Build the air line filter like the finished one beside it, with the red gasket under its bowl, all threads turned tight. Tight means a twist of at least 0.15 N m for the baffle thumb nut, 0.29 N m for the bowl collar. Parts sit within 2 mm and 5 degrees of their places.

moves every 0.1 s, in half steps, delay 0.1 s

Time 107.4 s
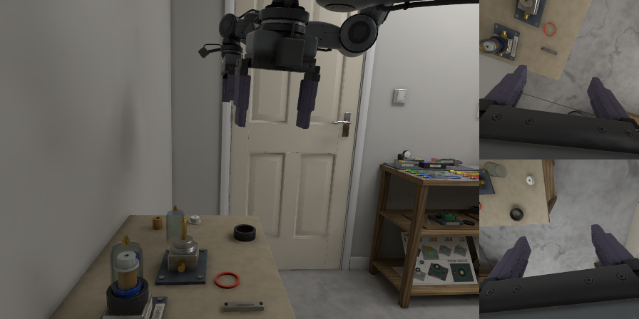C512 R491498480496600495481504598094e578452456 L512509362496599510597501525094e603456337

hold
R503500501
R507500501
R516500500
R530500501
R540500503
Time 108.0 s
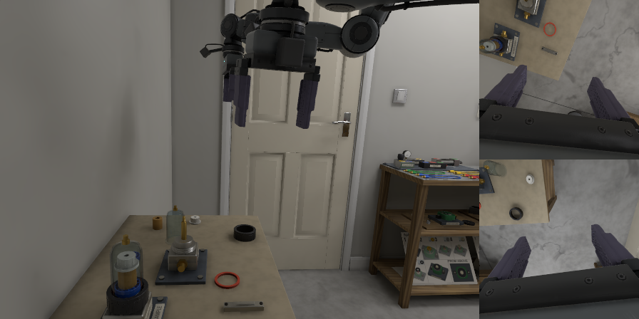C512 R493498480496600495481504598094e579452456 L512509362496599510597501525094e603456337

R543502504
R533502502
R519500501
R507500501
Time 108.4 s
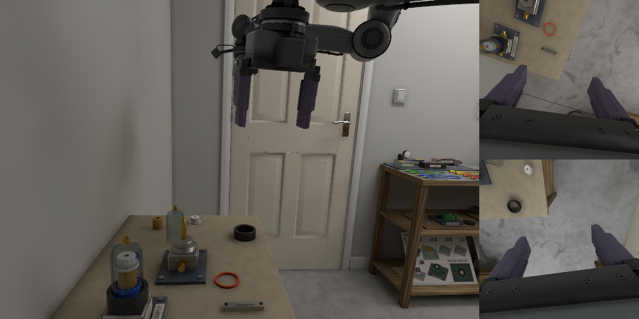C512 R501498481496600495481504598094e587455456 L512509362496599510597501525094e603456337

hold
hold
hold
B503502500
B511508500
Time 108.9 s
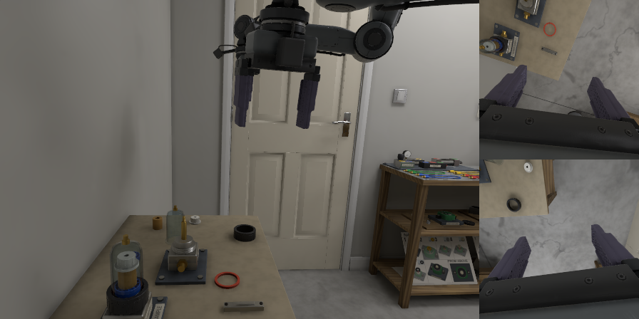C512 R502498481496600495481504598094e588455456 L512509362496599510597501525094e603456337

B522515500
B533522500
B541527500
B546531500
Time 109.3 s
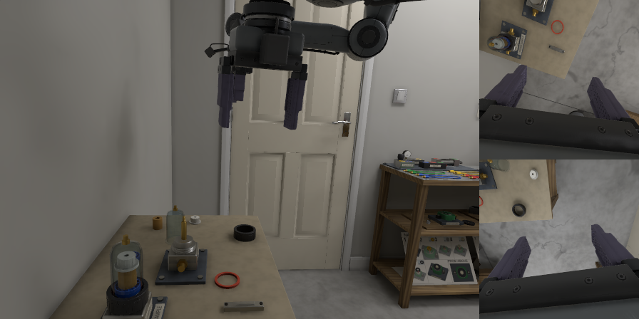C512 R492498473496600495481504598094e575455446 L502509354496599510597501525094e590456327

B549534500
B550534499
B547532499
B542529500
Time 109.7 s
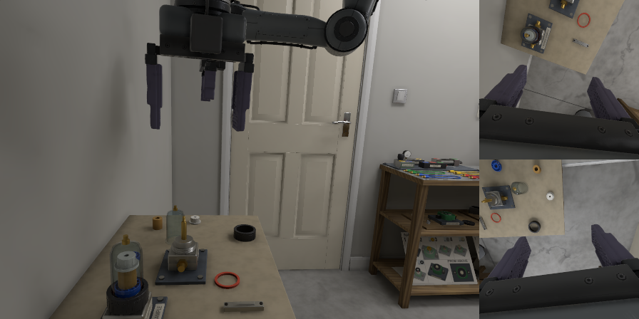C512 R473498458496600495481504598094e559455433 L483509339496599510597501525094e574456314

B535524500
B527518500
B516511500
hold
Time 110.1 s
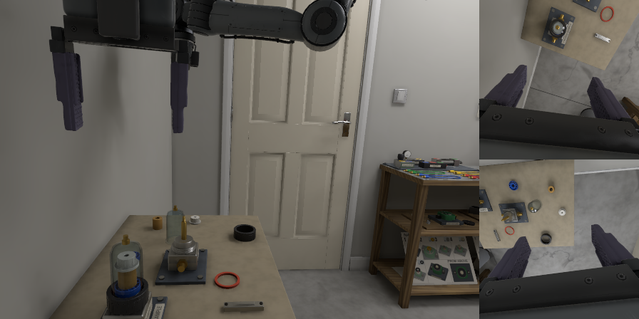C512 R458498445496600495481504598094e544455421 L467508327496599510597501525094e558456302

hold
hold
hold
hold
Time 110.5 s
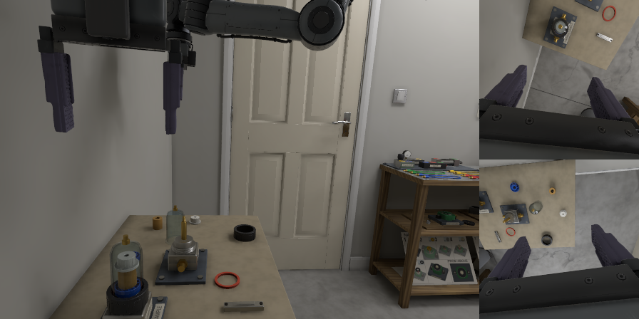C512 R457498445497600495481504598094e543455420 L467509326496599510597501525094e557456301

hold
hold
R500504500 L500504500
R500516500e500516500 L500516500e500516500
R500532500e500534500 L500532500e500534500
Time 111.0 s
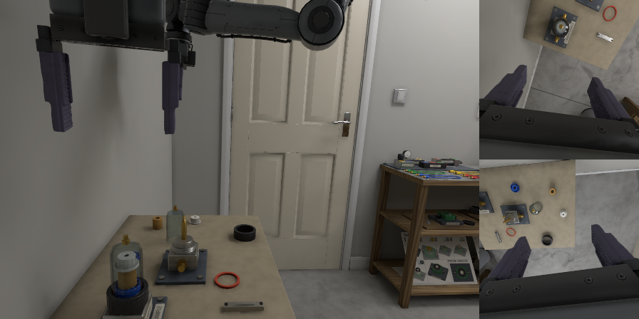C512 R457499445496600495481504598094e543456420 L467509326496599510597501525094e557457301

R502544499e500542500 L502544499e500542500
R500550500e501540497 L500550500e501540502
R500546500e501540497 L500546500e501540502
R500542500e500540500 L500542500e500540500
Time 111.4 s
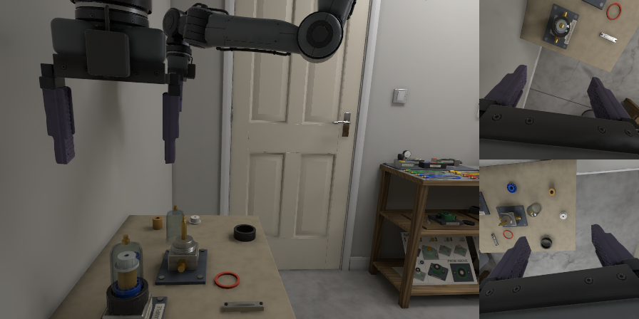C512 R457508445497600495481504598094e543463419 L467518326496599510597501525094e557464301

R500538500e500540500 L501538502e500540500
R500538500e500540500 L500538500e500540500
R500538500e500540500 L500538500e500540500
R500540500e500540500 L500538500e500540500
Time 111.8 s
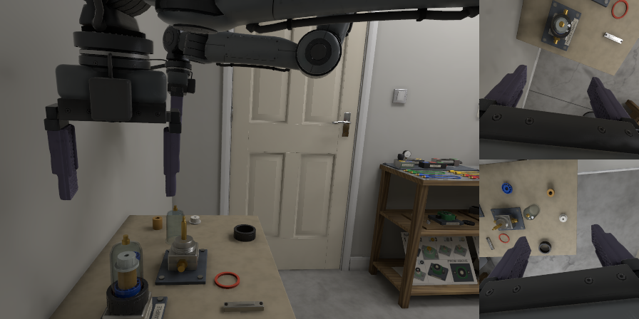C512 R457517445496600495481504598094e543472419 L467527326496599510597501525094e557473301

R500536500e499540503 L500536500e500540500
R500526500e500538504 L499526498e499540498
Re500522504 L498512501e499522498
hold
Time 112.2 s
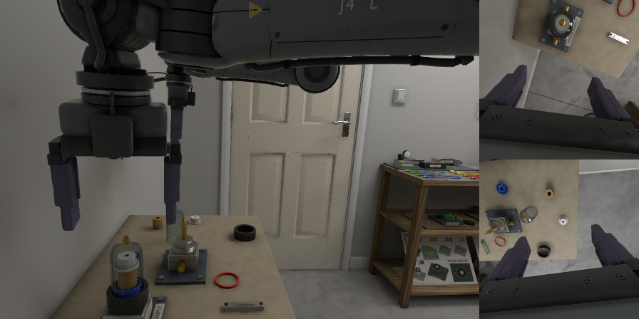C512 R457525445496600495481504598094e543481420 L467535326496599510597501525094e557482301

R498500501 L500500500
hold
hold
R504504495 L506500499500498500500
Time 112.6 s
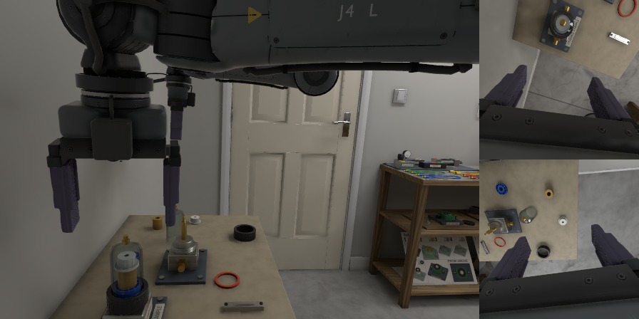C512 R457525445497600495481504598094e543482420 L467535326496599510597501525094e557483301

R507512487 L518498499500494500500
R518528467499498503500 L545494495503488501500
R530542447499496507500 L569490492504480503500
R538552433499494507500 L588492490504474503500
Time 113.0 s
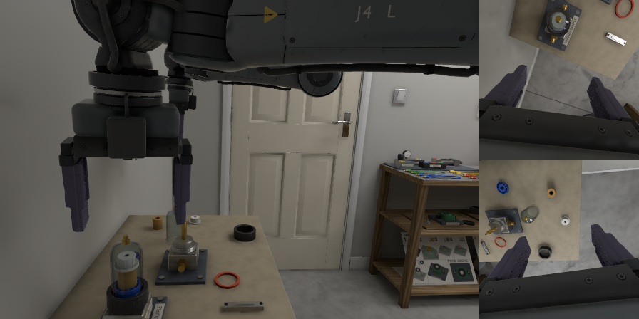C512 R459529440495600495480504598094e549484415 L473534325494599511595502532094e567484298

R537550434501494506500 L586490491506474503500
R520530462 L553492496
R506510490 L516498500500496500500
R496500500498500501481 L496500502
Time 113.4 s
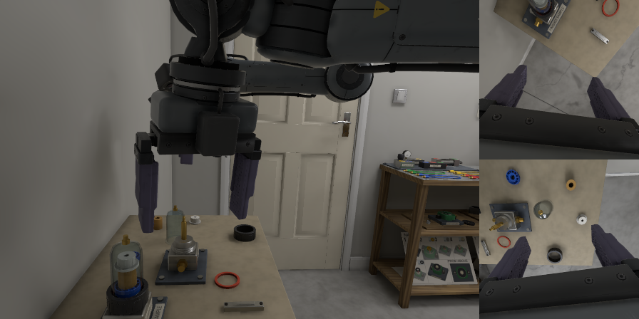C512 R466538429492600495477503597094e556485410 L488532324491599513589502545094e580485295

R511516478499498503500 L526496497502492499500
R531542449500496504500e550502466 L570492491505480502500
R544556430498496505500 L596490488504472503500
R543556428498494508500 L599488489504472503500
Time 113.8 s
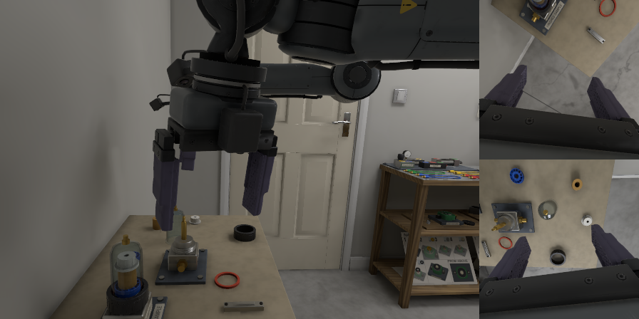C512 R468542423490599495475503597094e561485406 L495531323489598514585502552094e588484293

R535554428499494510500 L593486490506472503500
R538554429499494507500e553492475 L594488492506472503500
R541556429499494507500e552492494 L591490491504474503500
R536554430499496507500e546492500 L582488491504476503500
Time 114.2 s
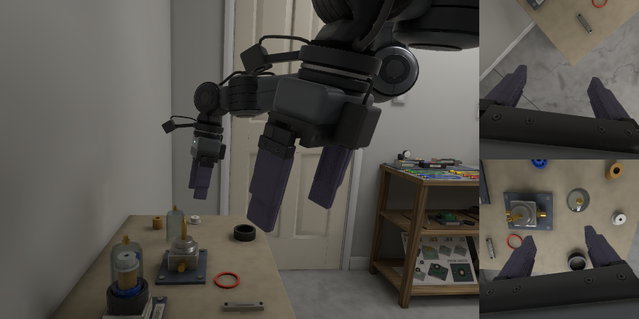C512 R477554407484599493471502596075e573483398 L517528321483597515572501570094e609477281

R537554427499496507500e539494501 L558492493504482503500
R538554429498494508500e533494498 L530496497503492501500
R537554431498494508500e528494501 L512500500502498499500
R537554431498494508500e519494497 L503500501
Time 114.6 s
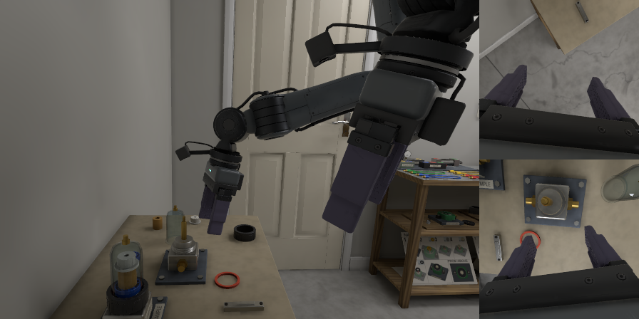C512 R487568389478597491466501594075e584482398 L530526319480597515562501579094e620469272

R534556438498496505500e510498501
R529554445498496505500
R517540468 L498500501
R510522485
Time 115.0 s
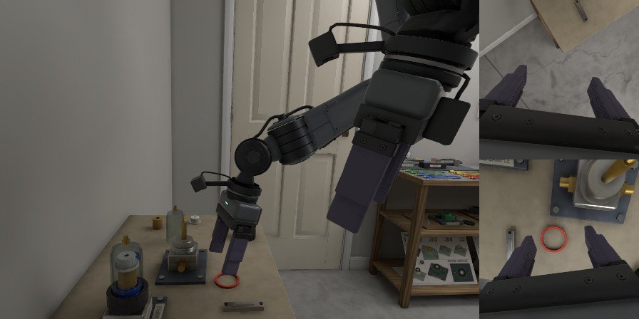C512 R494579377474596490463500593075e585482398 L530526319480597515562500579094e620469272

R503508496
hold
R500500500
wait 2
R498502501
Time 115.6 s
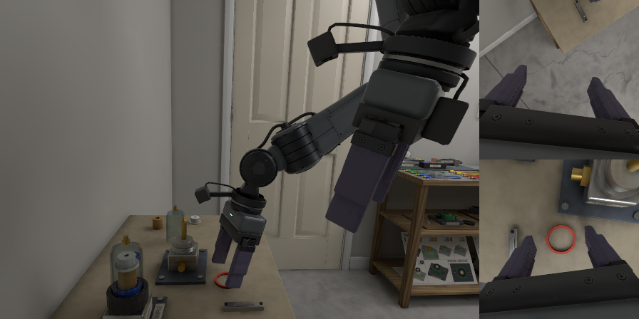C512 R495582375474596489463500593075e584481397 L530526319480597515562500579094e620469272

R498506501
R497512499501500502500
R497516499
R500514500
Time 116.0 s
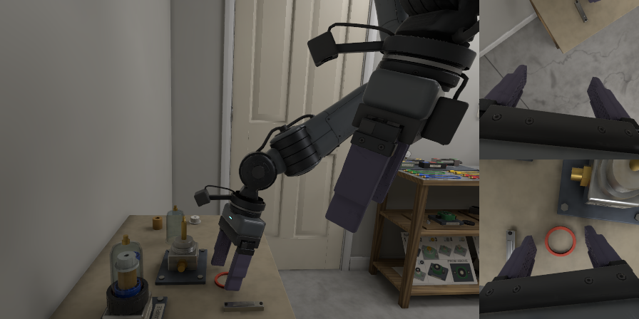C512 R494585375473596490463500593075e582482397 L530526319480597515562500579094e620469272

hold
R500502500
R499500498500500500470
hold
